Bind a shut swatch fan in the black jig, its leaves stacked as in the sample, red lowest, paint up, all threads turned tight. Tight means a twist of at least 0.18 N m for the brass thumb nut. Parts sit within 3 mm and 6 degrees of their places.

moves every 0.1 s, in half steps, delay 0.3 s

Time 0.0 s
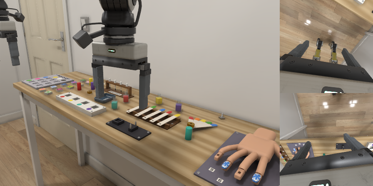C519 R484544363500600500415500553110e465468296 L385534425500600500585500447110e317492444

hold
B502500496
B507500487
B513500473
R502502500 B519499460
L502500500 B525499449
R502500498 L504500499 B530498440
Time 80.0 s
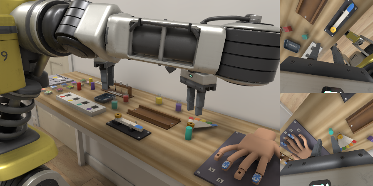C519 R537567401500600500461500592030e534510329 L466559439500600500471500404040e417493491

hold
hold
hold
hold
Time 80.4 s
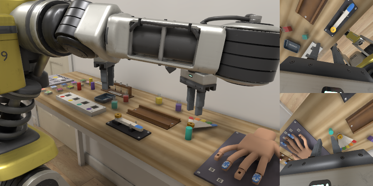C519 R537567401500600500461500592030e534510329 L466559439500600500470500404040e417493491

hold
hold
hold
hold
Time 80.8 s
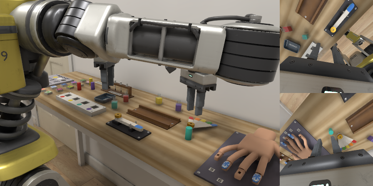C519 R537567401500600500461500592030e534510329 L466559439500600500470500404040e417493491

done
